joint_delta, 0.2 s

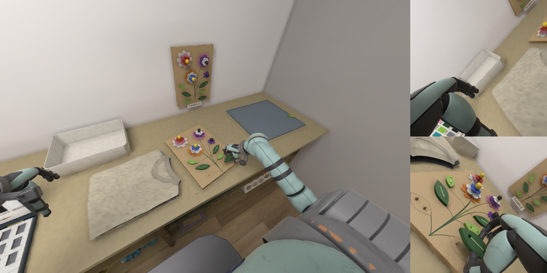R joints -3 36 11 117 68 -87 22, 398 -377 52, -1 0 -100, 98 19 -1, 14, tips 14 21 91, 15 56 92, 6 38 53. L joints 42 47 -16 136 105 -149 115, 419 206 253, 0 0 -100, -100 0 0, 81, tips 13 10 103, 18 -89 104, 3 -90 105. Torso joints 276. Base. Head -30 40. Camera 113 -43 607, 60 -38 -70, -50 -87 5

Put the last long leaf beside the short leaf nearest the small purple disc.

R492483491477474535466486t500503499i501494498m500500500
